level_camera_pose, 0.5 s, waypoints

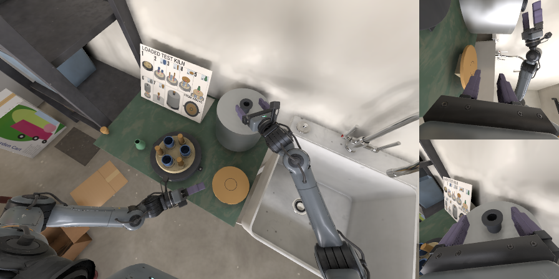R 164 575 409, -31 32 89, 95 0 33, 94. L -35 741 112, 92 6 39, 12 -99 -12, 38. Base. Head 20 66. Camera 860, 0 91 41, 100 0 0
R541644352469532589595500533094 L491685278592506539512401488038 B500500500 E500500

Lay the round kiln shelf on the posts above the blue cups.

L495703271592507538507400503038 E499500
